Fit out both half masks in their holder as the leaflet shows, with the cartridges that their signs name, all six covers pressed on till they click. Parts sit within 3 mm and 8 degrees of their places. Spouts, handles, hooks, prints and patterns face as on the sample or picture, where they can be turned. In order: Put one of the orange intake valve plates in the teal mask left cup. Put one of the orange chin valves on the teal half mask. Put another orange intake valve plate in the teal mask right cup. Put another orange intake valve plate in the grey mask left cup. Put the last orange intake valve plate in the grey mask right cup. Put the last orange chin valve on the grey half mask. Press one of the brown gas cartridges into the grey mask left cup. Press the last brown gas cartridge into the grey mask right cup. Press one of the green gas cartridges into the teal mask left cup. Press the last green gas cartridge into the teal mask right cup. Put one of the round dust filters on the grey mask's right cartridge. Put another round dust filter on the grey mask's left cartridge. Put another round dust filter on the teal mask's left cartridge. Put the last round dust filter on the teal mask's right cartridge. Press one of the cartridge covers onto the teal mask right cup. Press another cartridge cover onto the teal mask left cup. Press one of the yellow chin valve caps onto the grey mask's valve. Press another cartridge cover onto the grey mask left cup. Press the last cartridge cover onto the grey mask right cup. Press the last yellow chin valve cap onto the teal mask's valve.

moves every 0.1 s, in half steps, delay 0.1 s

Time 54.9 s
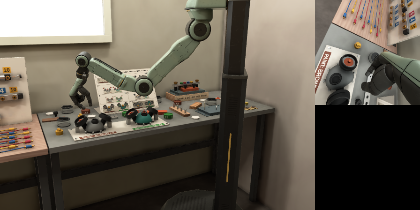C516 R403610639543588521410542510012t519535649i520578650m508554586r487548579e483583632

R560492585511520509500
R562494584510522510500m500499501
R563496579511526511500m500499501
R562496576511528511500m500499501
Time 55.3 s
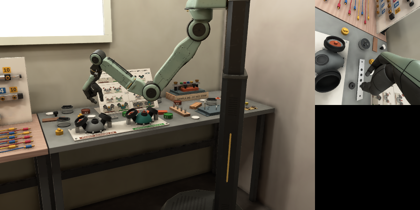C516 R414608656539590521409534523012t519535649i520578650m508554588r487549579e494592639

R562496571511528511500m500499501
R561496568513530513500
R560498562513530513500
R560498562511530511500
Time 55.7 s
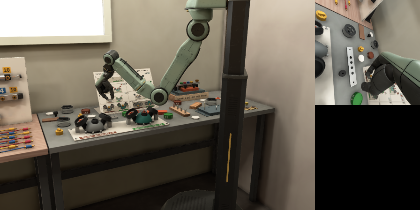C516 R430607674533592520414520547011t519535649i520578650m508552589r487549579e506599642

R563498562511530511500
R566498559510530513500
R567500557510530513500
R567500557511532511500
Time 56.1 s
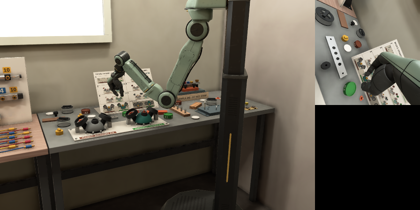C516 R443607688528594520426508567011t519535649i520578650m508552589r487549579e517604644

R567498554511532511500
R567498554510530513500
R569500554509530512500
R571500552510532510500
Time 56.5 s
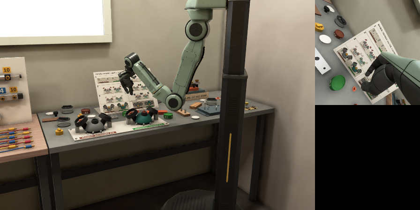C516 R458606700523595521444495583011t519535649i520578650m508552589r487549579e528607644

R572500551510532510500
R573500549509532512500
R572500548507532511500
R573500549507532511500
